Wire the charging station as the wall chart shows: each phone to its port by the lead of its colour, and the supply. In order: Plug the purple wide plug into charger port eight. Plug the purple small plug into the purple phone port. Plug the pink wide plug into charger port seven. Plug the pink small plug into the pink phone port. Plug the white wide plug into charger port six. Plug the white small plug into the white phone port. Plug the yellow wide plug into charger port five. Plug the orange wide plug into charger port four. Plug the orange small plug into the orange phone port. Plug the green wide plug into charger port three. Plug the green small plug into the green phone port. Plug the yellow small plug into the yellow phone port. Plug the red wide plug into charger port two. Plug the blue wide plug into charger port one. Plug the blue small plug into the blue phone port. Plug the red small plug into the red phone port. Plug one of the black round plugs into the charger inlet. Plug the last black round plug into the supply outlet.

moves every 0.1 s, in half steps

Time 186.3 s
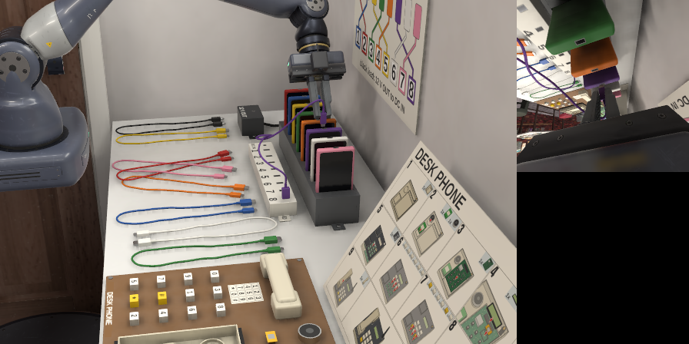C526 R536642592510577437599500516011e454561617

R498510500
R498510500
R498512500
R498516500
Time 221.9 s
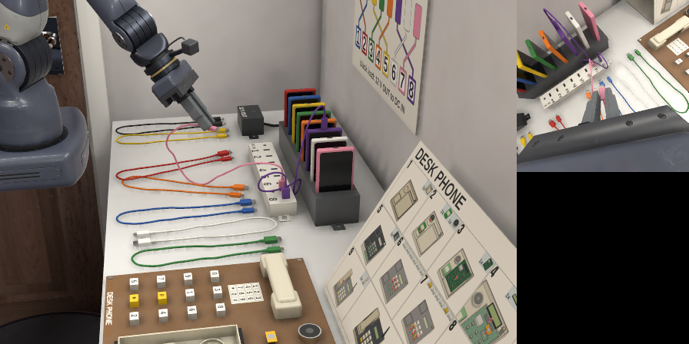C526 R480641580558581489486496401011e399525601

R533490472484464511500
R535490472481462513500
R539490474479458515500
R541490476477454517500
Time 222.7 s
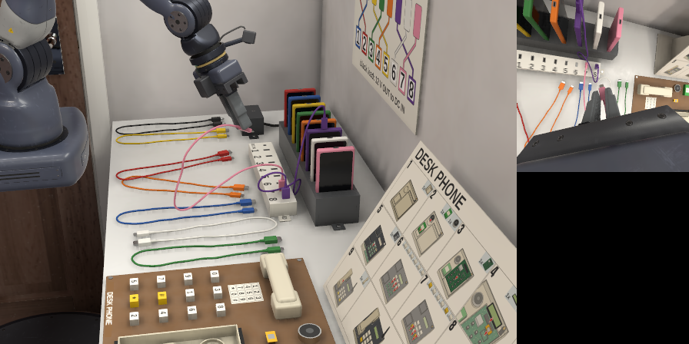C526 R498637568540591491555469422011e412529595

R543490472467456526500
R543490472465456526500
R543490472465456528500
R543490474463460528500
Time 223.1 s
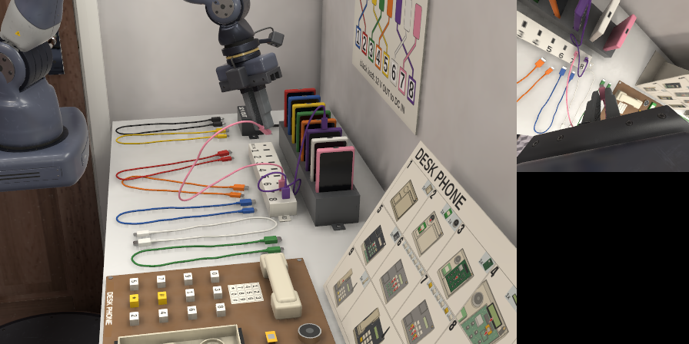C526 R507635562525594478582467454011e423534594

R545488478461462528500
R547488484461462530500
R550488490459464530500
R552490500459466530500
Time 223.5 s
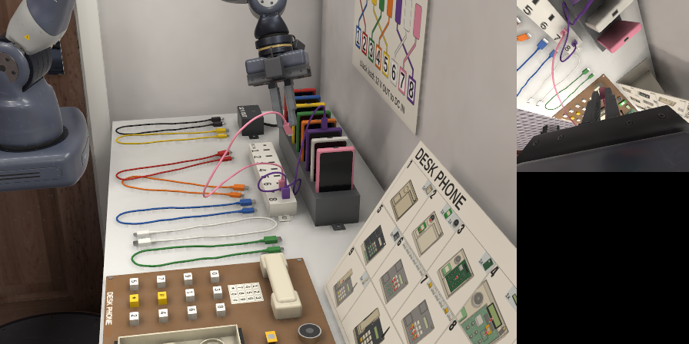C526 R517633559515590459596477483011e434541596

R555492518459468530500
R556494534459468528500
R558504545467474522500
R558514551479480513500
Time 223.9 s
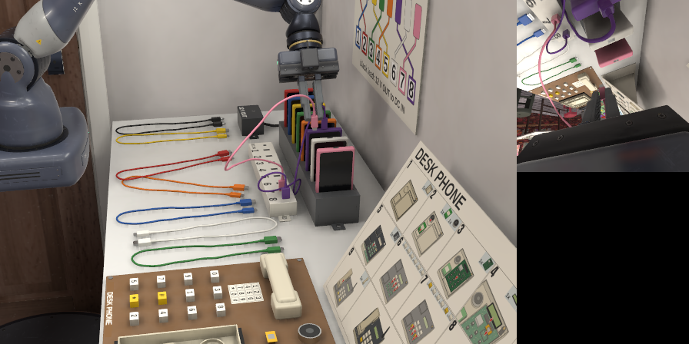C526 R531633567509576436599498512011e447551604

R550524546488488507500
R536528536496494500500
R523522523
R513514513
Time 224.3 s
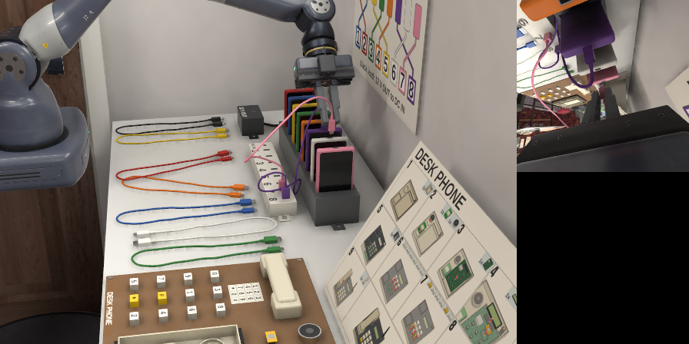C526 R539638574511574434599500516011e454560609

R504506504
hold
hold
hold
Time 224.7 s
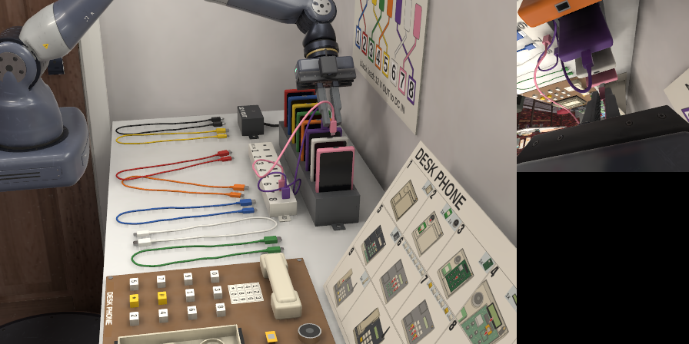C526 R539639574511574434599499516011e455561610

hold
hold
hold
hold
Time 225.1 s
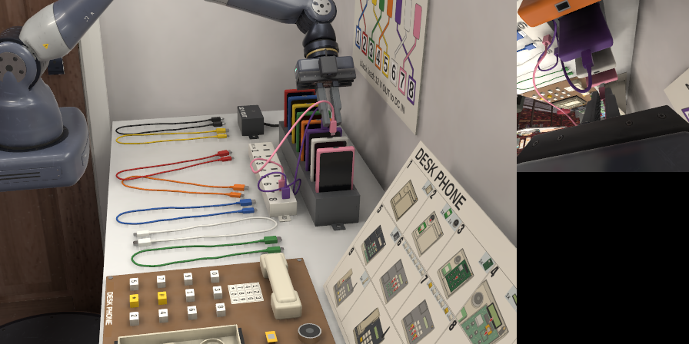C526 R539639574511574434599499516011e455561609

R496498500
hold
hold
hold
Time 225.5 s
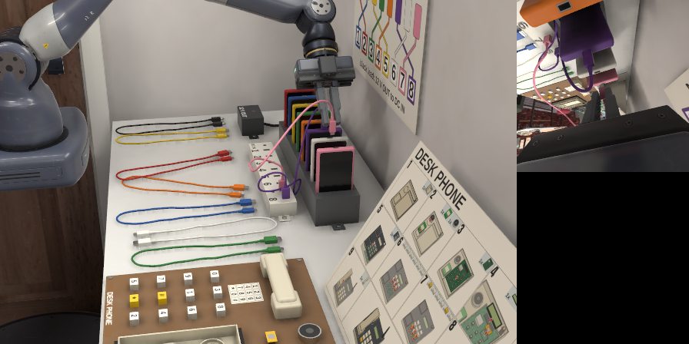C526 R539639574511574434599499516011e455561610

hold
hold
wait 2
R500498498
R500500494
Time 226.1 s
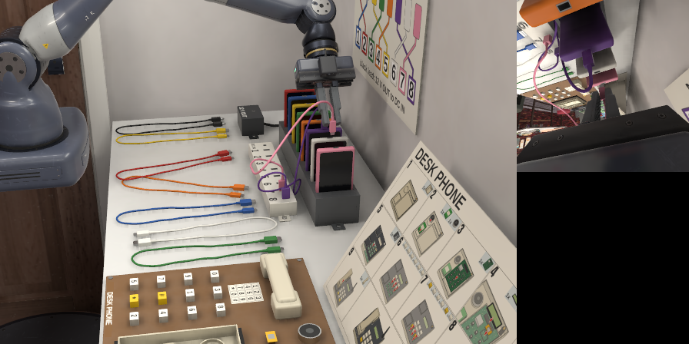C526 R539639574511574434599499516011e455561610

R500500490
R499500488
R501500488
R502502490
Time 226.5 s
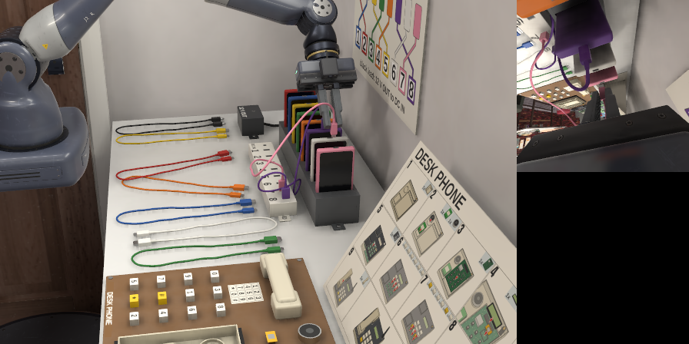C526 R539639572511574434599499516011e455561608

R502500490
R501500488
R499500488
R499502488498500500500
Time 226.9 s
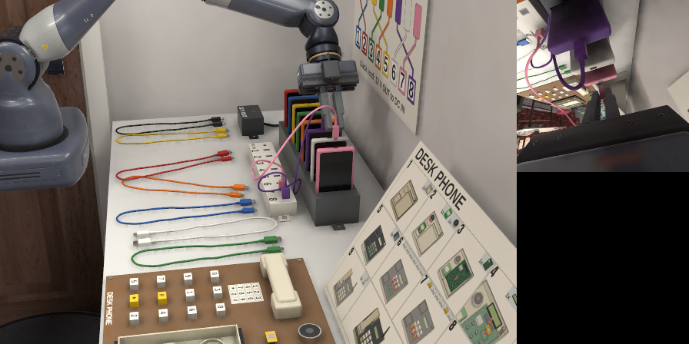C526 R540640570511574434599499516011e456562607

R502502490
R502504492
R500506492
R498508494500498500500
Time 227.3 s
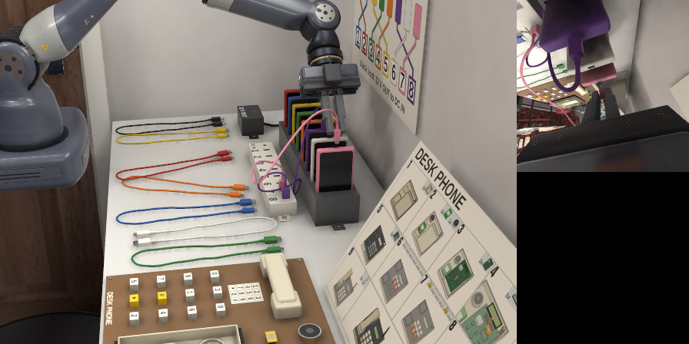C526 R541641568511574433599500516011e457563607

R498510498
R498510500500500500500
R498510500
R498508500
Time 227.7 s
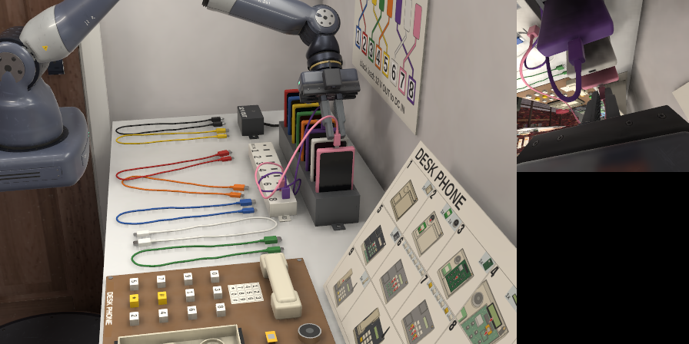C526 R540643567511574433599500516011e457564606

R498514500
R498518500
R498524500
R498528500
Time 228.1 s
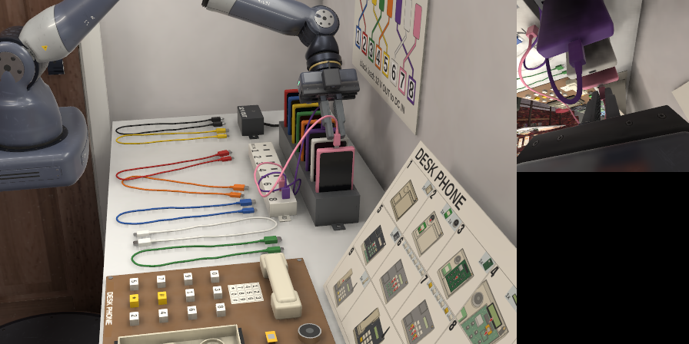C526 R540643567512572432599499516011e457564607

R500500498502500500500
R500500498504500502500
hold
hold
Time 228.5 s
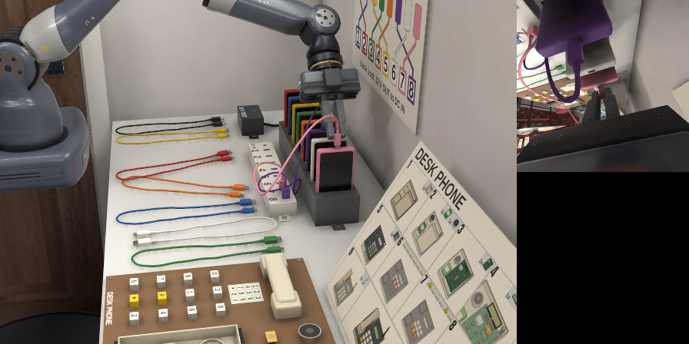C526 R541643567511573433599500516011e457564607

hold
hold
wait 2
R498498500
R500496498
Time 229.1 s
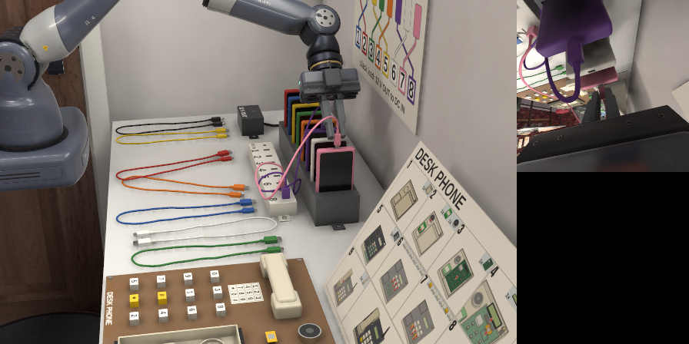C526 R541643567511573433599500516011e457564607

hold
hold
hold
R496494502
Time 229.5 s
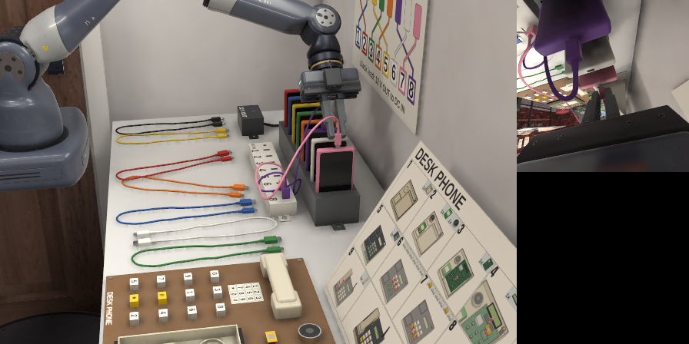C526 R541642567511573433599500516011e457564606

R496492502
R496494502
R494500500
R494506500
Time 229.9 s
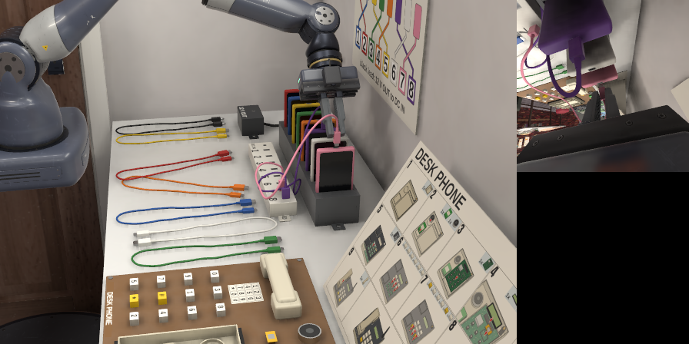C526 R540642568511573433599500516011e457563607

R496508500
R498510500
R498512500
R498514500502500502500
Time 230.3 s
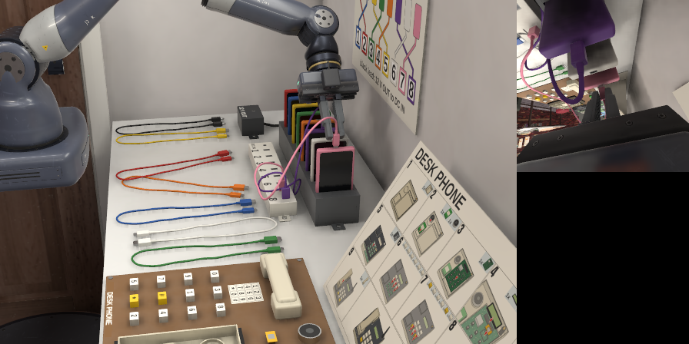C526 R540643568512573432599499516011e457564607

R498518500
R498520498
R498524500
R498520498
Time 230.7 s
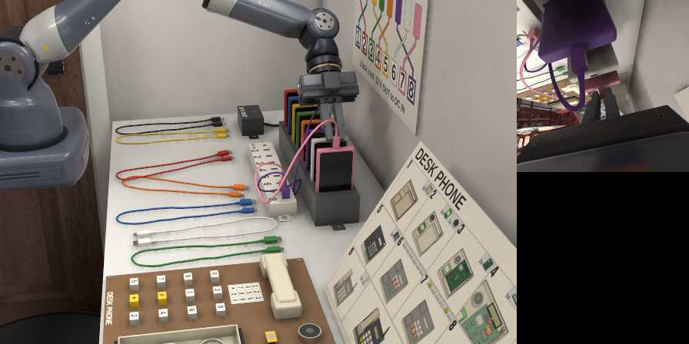C526 R540644568511573432599500516011e458565607

hold
hold
R498508500502500500500
R498498500500500500510
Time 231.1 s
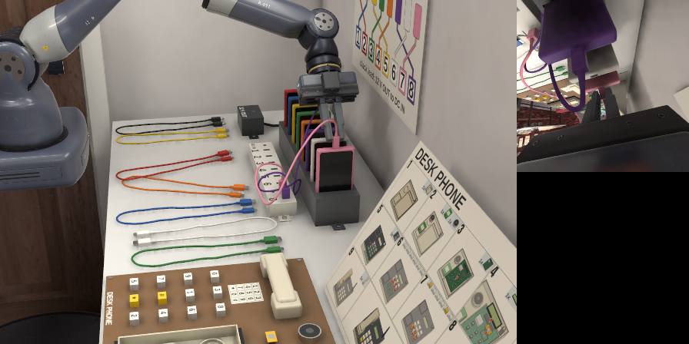C526 R540644568511572432599500516012e458565607

R498496500
hold
hold
R498498498
hold
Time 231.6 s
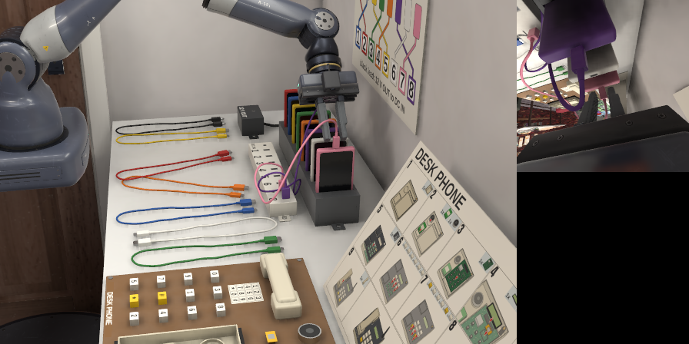C526 R540644568511572432599500516021e457564607

hold
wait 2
R496488510500500500505
R495474522
R492454542500500496500
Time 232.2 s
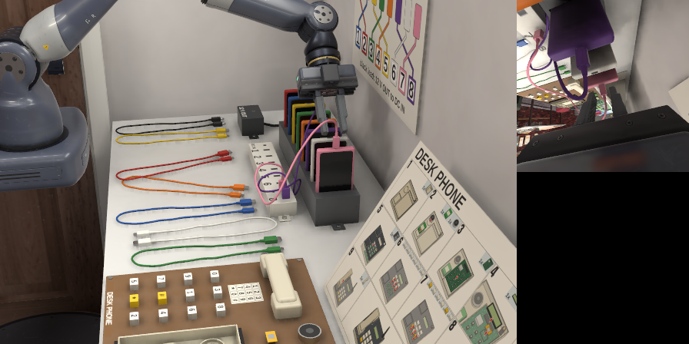C526 R540640571511572432599499516026e456563608

R487436557502500492500
R479428563505510480500
R468432555511524469500
R455452534512536465500
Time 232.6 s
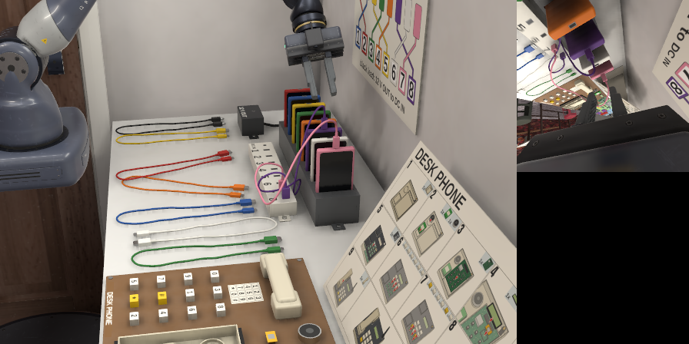C526 R535626584517573434598481504026e448553613

R446476508513546467500
R443494489513550469500
R447504480511552471500
R451508476509552472500
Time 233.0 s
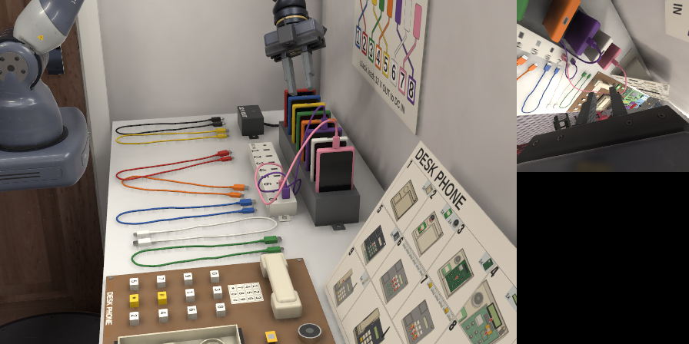C526 R523625582510576435586460467026e441546612

R453512474507554472500
R455512474507552474500
R455512474505552474500
R455512474503554474500
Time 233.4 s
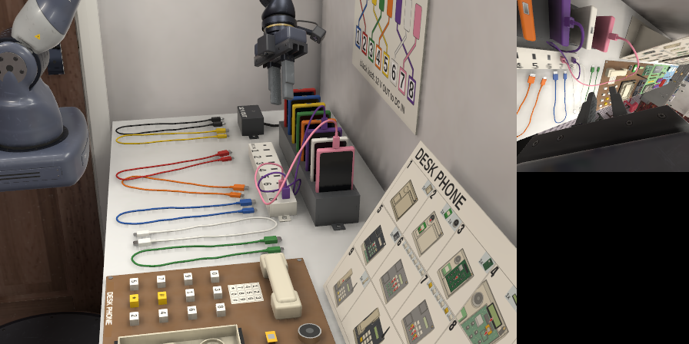C526 R515628577502577436561449439026e439544610

R455514474503554472500
R455512474501554472500
R455510476501554474500
R457512476499554474500
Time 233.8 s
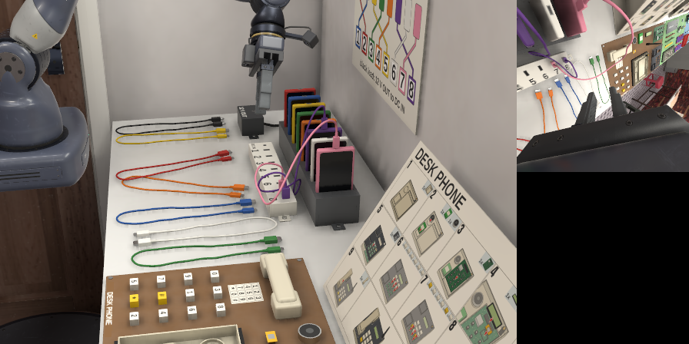C526 R504631571491579439515440421026e437542607

R457512474497554474500
R455512476497556474500
R455512476497556476500
R457512476495554476500
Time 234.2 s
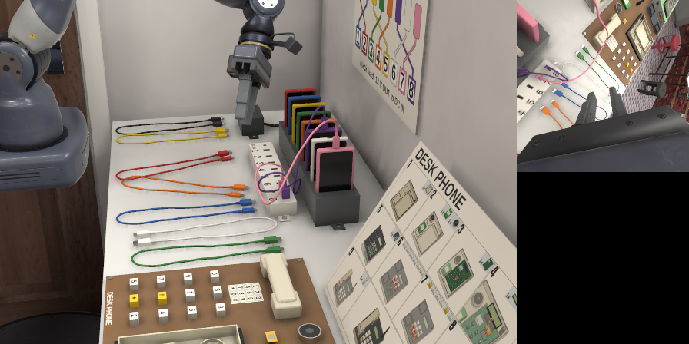C526 R495634566481579442471439426026e435541604

R457512476491554476500
R457512476491554476500
R457512478491556478500
R457510478489556478500
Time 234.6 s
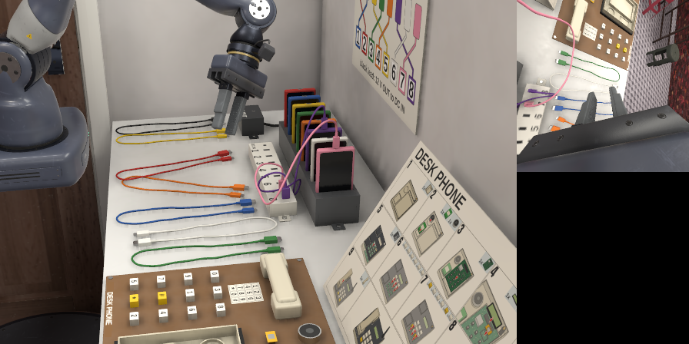C526 R487636561473580446438443446026e434540600

R457512478489556478500
R459512478487554479500
R459510478485554481500
R459510478485554483500
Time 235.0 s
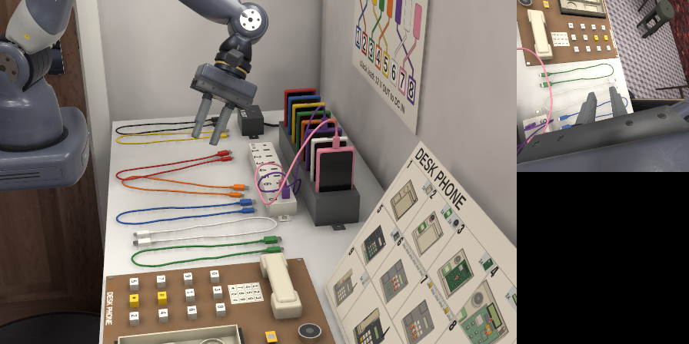C526 R477639556463579451413453489026e433540597

R459512478485554483500
R459512478483554483500
R459510478483554483500
R459510480481554483500
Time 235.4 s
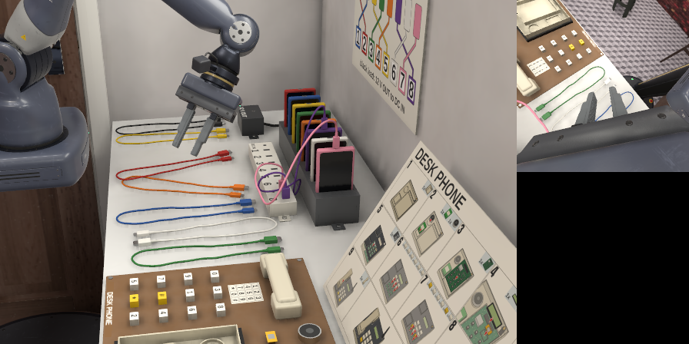C526 R468642551455579458411466531026e433540593

R459512480481556485500
R461514480479556487500
R463514480479554489500
R463518482479554489500
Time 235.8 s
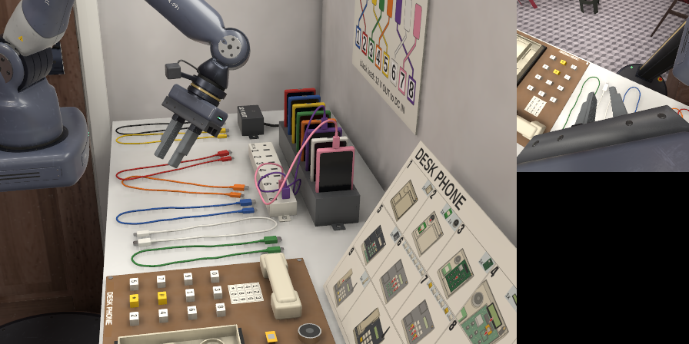C526 R461645547448578465427480565026e433541588

R463524482478554491500
R461534482478554495500
R463544484478552499500
R467558487482546503500
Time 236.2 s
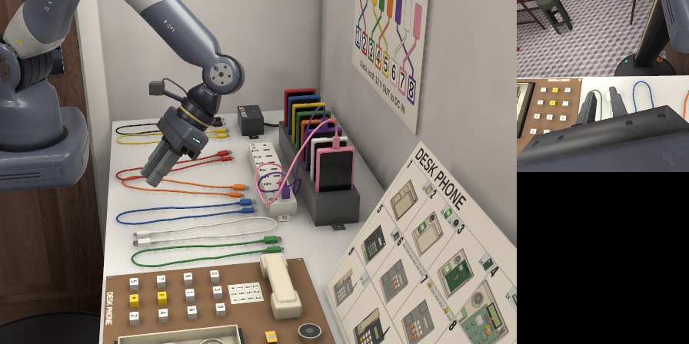C526 R452654543438575477462498592026e436546581

R476566491486536507500
R486564495492520508500
R494556498498508506500
R498542500
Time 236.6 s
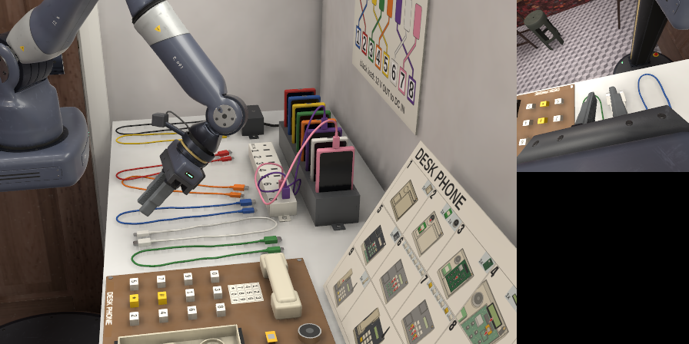C526 R449667542432571482475500597026e444556575

R498524500
R498510500
hold
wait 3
R500500502
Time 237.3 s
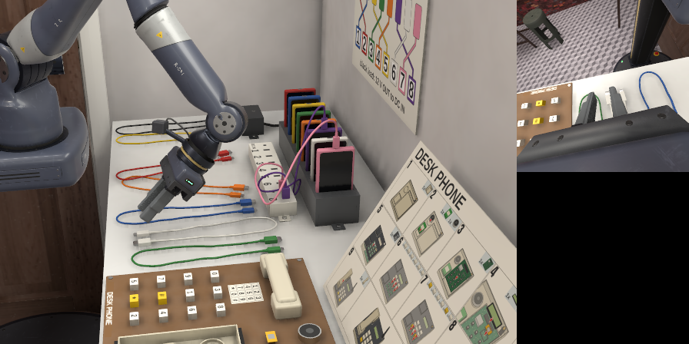C526 R449669542432571482475500597026e446558574

hold
hold
hold
R498508502
R498520502500502500500
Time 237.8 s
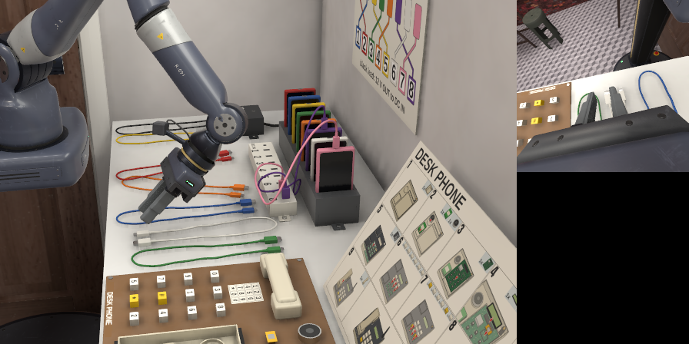C526 R449671542432571482475500597026e446559574

R498532502500504502500
R498538504500506502500
R498540504500508500500
R498538502
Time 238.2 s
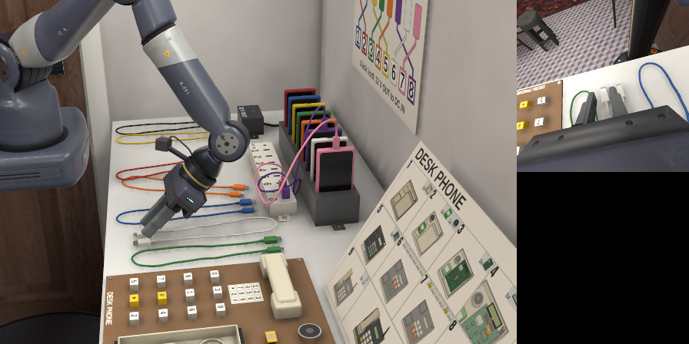C526 R449679543430570486480500598026e450565572

R498532502
R500526502500502500500
R498518500
R498508500
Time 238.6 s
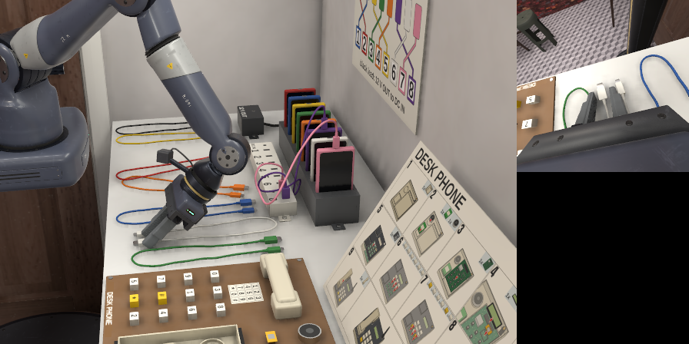C526 R449684543430570486481500598026e452570570

R498504500
R498504500500498498474
hold
hold
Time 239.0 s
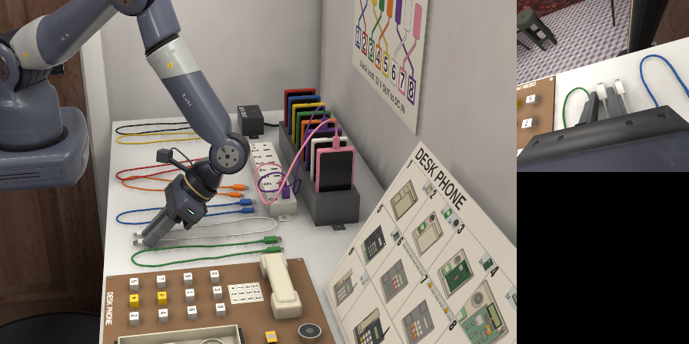C526 R449684543430570486480500598016e452570571

R498504500500500500500
hold
hold
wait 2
R498490498
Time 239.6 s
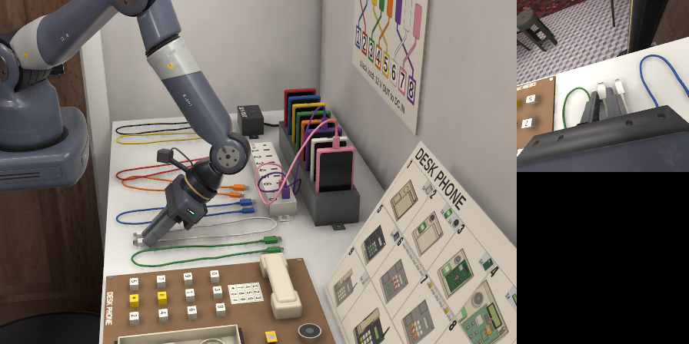C526 R449684543430570486480500598015e452570571

R498472498500500498500
R500442500500504490500
R502422502499508480500
R506422506500516466500
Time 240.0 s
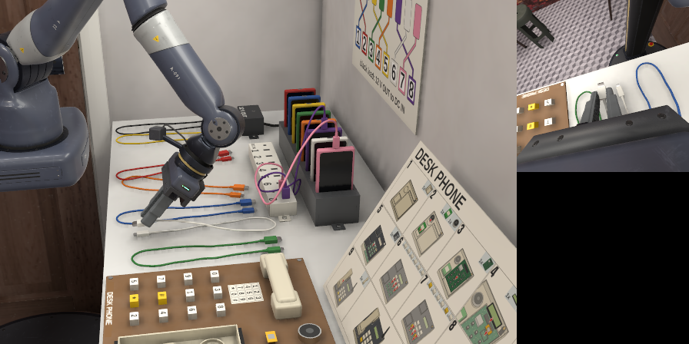C526 R450671543438578488484502599015e446559572

R513428511504522454500
R519438517506524448500
R523450523506526448500
R529458531508526448500
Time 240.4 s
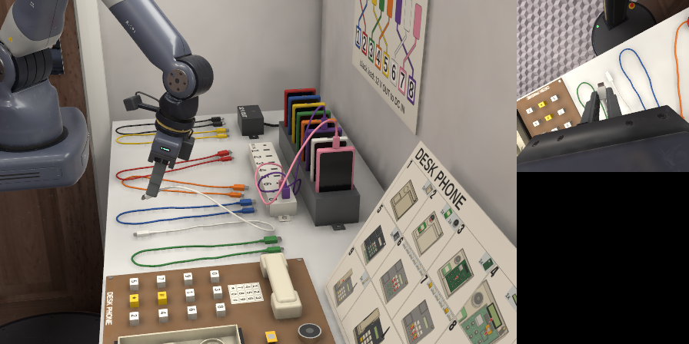C526 R454659547471596501504501600015e427541577

R534466537508526448500
R540474544506528448500
R546478552506528448500
R551486560506530450500
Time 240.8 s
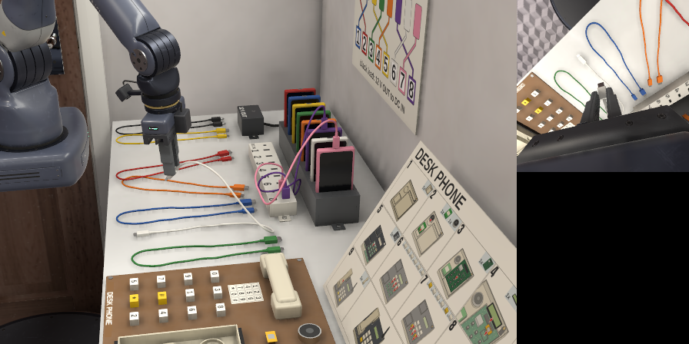C526 R464654558511599507523491597015e414532584

R555490566504532450500
R559492571500532454500
R559492573496532456500
R555494572494530462500
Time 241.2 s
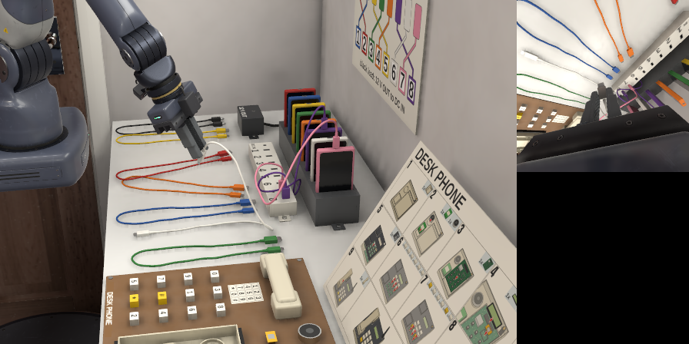C526 R476652573544590499541481589015e409528592

R549494566491526470500
R541494556491520480500
R530494545493514486500
R530494539491514488500
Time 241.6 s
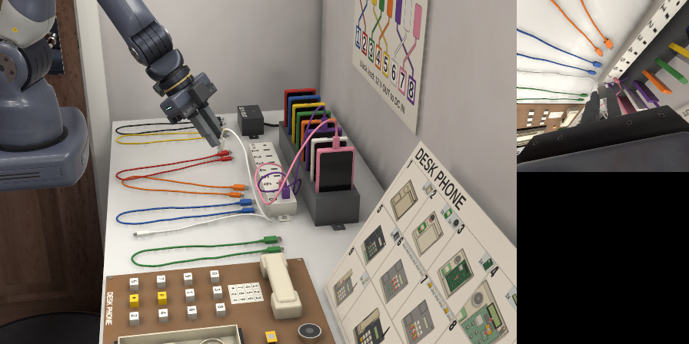C526 R484651584555582486551480584015e412529599

R536494548487518489500
R545492564481526489500
R551494576479536489500
R556494580479544489500
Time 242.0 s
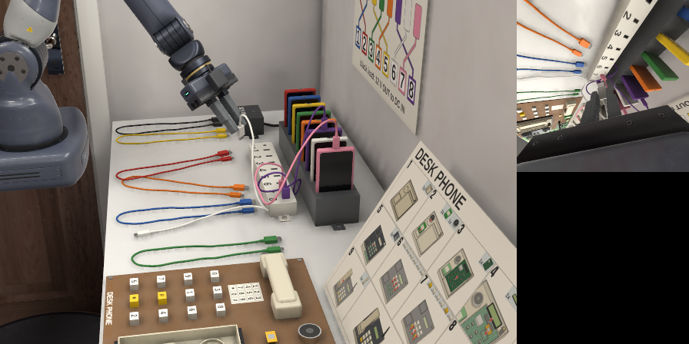C526 R493650596557575466564485576015e420532611

R553504574482552493500
R549516562488556499500
R544536534492556504500
R536558506496556510500
